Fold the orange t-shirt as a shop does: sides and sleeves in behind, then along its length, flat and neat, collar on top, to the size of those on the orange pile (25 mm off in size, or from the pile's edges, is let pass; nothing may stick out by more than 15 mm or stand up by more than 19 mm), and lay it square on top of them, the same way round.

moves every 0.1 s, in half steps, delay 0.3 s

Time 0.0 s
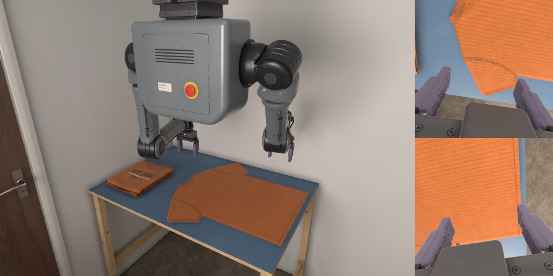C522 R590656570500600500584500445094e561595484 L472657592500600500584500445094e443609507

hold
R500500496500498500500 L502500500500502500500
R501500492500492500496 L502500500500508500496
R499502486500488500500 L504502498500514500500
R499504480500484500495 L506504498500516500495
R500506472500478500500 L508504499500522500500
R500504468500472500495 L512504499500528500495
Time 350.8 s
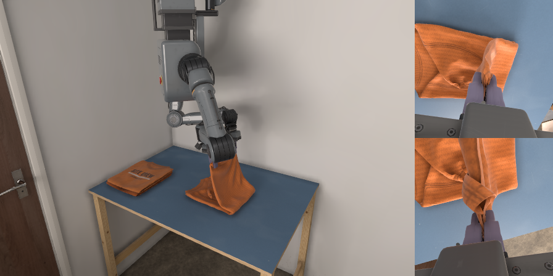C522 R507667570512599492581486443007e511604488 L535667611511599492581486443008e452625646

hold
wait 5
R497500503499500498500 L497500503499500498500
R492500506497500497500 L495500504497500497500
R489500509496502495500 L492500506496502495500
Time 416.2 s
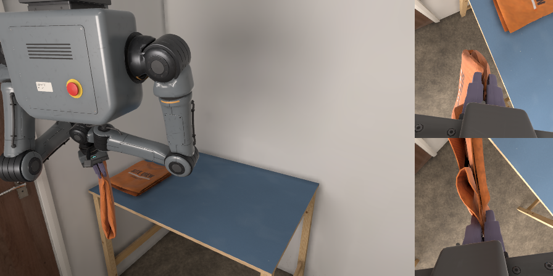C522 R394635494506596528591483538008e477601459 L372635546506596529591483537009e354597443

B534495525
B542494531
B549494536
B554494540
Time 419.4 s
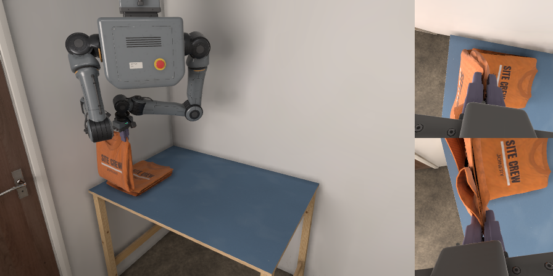C522 R391635589489596527554483583008e479601606 L344635619489596527555483582008e387597524

hold
hold
hold
hold
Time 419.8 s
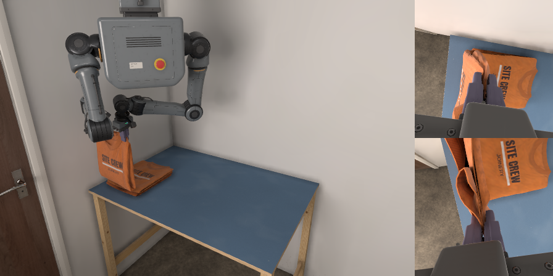C522 R391635589489596527554483583008e479601606 L344635619489596527555483582008e387597524

hold
hold
hold
R500502500 L500502500
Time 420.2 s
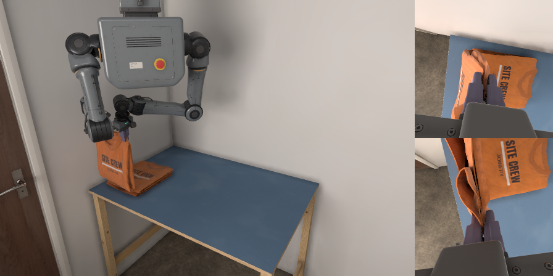C522 R391635589489596527554483583008e479601606 L344635619489596527555483582008e387597524

R502506499 L502504499500498500500
R502508499500500503500 L502508499498498501500
R502508499 L502510499
R503510500498500501500 L501510502498500501500
R504514502496500501500 L504514502498500501500
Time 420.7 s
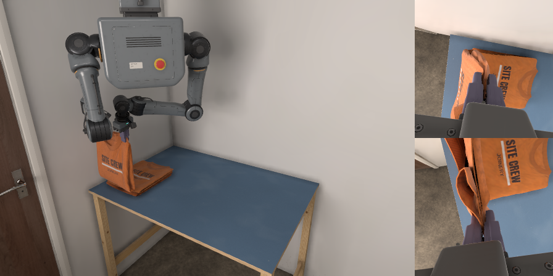C522 R391636588488596527554483583008e479601607 L344636619489596526554484583008e384597522

R506516505497500502500 L505514504497500502500
R506516505497500502500 L506514505497500502500
R508514507497500502500 L506514508497500502500
R509514508497500502500 L509516508497500502500
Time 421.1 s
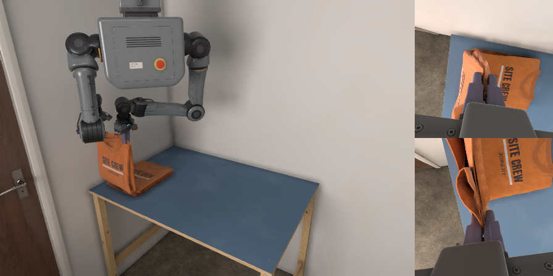C522 R392639589487596525554486583008e482601607 L345639619487596525554486583008e377597520

R510514510497500502500 L510516513497500502500
R510514513497500502500 L510516513
R510516517497500502500 L511516514497500502500
R512516516497500502500 L513516518
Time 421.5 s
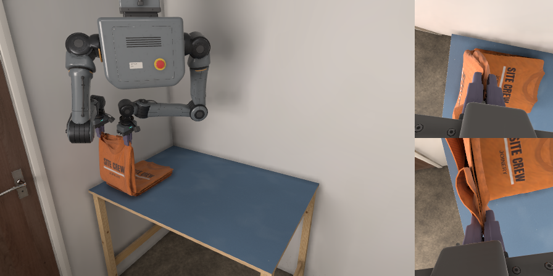C522 R393642591486596522554489583008e486601607 L347643622485596522554489583008e366597520

R512516519497500502500 L512516519497500502500
R513518520497500502500 L514518519496500501500
R515518524497500502500 L514518522496500501500
R516518525497500502500 L516518525497500502500
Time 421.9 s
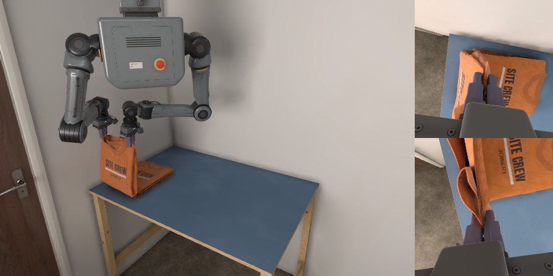C522 R396646594484597520555492583008e492601606 L349646625484597520555492583008e357598524

R516520525497500502500 L516520525497500502500
R516522525497500502500 L516522525497500502500
R519524528497500502500 L519522528
R518524531497500502500 L517524530497500502500
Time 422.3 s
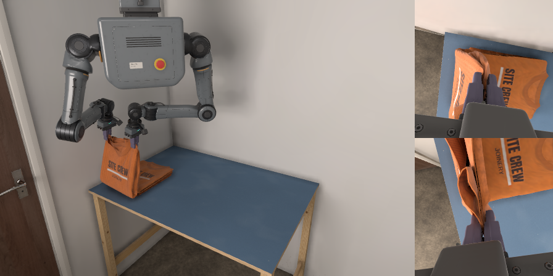C522 R399650600482597518555495583008e498601604 L352651630482597517555495584008e352599531

R518526531497500502500 L518524531
R519526528 L517524530498500501500
R515522524498500501500 L516522525497500500500
R512518523498500501500 L514518522498500501500
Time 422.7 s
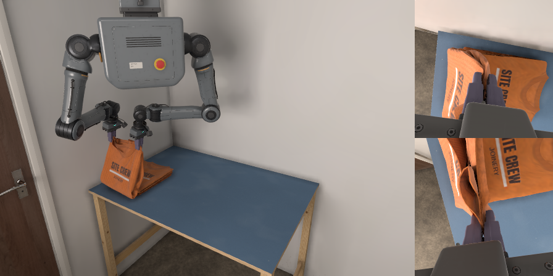C522 R404656607481597515555498584008e504601600 L356656637481597515555498584008e348600540

R510514517498500501500 L512514516498500501500
R508510511 L506510511
L505506506
R500500503
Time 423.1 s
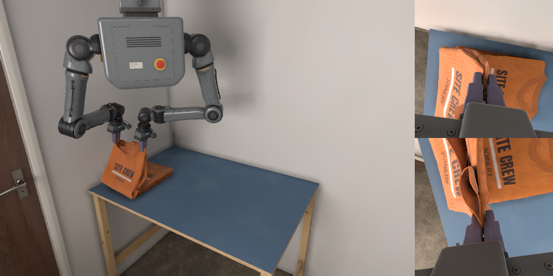C522 R407660611480597514555499584008e507601597 L359660642480597514555500584008e348601547

hold
hold
R500500500
hold
